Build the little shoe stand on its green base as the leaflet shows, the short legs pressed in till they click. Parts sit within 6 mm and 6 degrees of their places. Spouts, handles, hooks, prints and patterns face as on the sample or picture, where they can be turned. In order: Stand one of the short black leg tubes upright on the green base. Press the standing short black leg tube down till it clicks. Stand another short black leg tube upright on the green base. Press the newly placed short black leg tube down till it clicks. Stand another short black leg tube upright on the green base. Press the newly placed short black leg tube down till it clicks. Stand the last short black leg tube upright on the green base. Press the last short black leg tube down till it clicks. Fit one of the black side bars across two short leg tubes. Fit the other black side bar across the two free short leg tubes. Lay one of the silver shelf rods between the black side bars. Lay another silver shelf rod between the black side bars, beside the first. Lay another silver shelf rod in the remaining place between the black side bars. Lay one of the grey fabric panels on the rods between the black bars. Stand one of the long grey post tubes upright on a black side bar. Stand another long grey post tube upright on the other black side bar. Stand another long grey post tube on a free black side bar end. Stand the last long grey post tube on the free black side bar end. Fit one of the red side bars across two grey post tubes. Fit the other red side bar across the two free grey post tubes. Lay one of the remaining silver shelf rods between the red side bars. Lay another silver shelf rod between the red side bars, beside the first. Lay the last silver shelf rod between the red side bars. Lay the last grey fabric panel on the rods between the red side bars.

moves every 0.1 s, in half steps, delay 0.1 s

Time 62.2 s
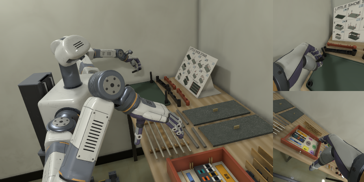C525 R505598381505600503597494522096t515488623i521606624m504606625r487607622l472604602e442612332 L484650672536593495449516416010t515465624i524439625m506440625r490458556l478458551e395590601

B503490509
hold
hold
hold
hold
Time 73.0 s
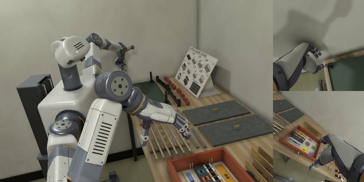C525 R507598379506600503597494524096t515488623i521606624m504606625r487607622l472604602e448612328 L455655687506600499546497411033t515478625i524428626m506431625r490460566l479461560e425575598

L500536508e537518510
L498518506499496504500m500495501
Lm501495501
Lm501494501
hold
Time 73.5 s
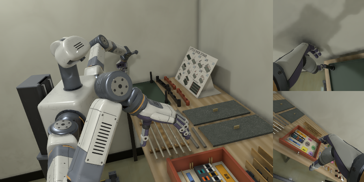C525 R507598379506600503597494524096t515488623i521606624m504606625r487607622l472604602e448612328 L455659688499600501550501413033t515478625i524428626m506430626r490460566l479461560e430577600

L498508506m501494500
L498518508
L498526508
L497528510m500494500
L497526510m500493500
L498526508
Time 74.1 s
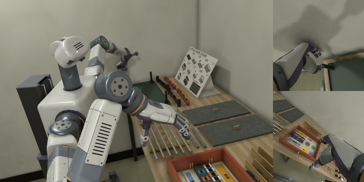C525 R507598379506600503597494524096t515488623i521606624m504606625r487607622l472604602e448612328 L455663688499600501550501414033t515478625i524428626m506431625r490460566l479461560e431579600

L498534508m501492501
L497542510m501492501
L497550510
L497558510
L497568510
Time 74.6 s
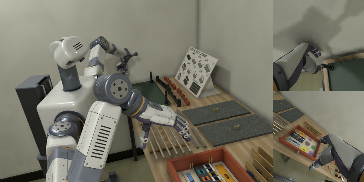C525 R507599377506600504597494524096t515488623i521606624m504606625r487607622l472604602e448612328 L455663688501600502550502414034t515478624i524428626m506429625r490460566l479461560e431581601

L497576510m501493501
L499580510t500500501
L499580510m500493500
L499580510495504505500
hold
